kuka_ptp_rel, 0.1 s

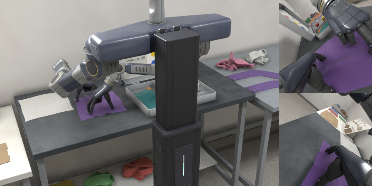R joints 9 44 -71 76 61 -60 -32, 422 120 13, 0 2 -100, 8 100 2, 96, tips 15 -12 123, 24 106 124, 7 107 125, -10 40 66, -21 39 59. L joints 22 60 -60 37 88 -80 -91, 581 141 13, 0 -3 -100, 8 100 -3, 96, tips 15 12 123, 24 -106 124, 6 -106 125, -10 -40 66, -22 -39 60. Torso joints 636. Base. Camera -1145 629 924, 81 -38 -45, -44 -90 -3

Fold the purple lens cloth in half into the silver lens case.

L: PTP_REL {A1 0.24, A2 0.01, A3 0.07, A4 -0.11, A5 -0.04, A6 -0.20, A7 -0.30}
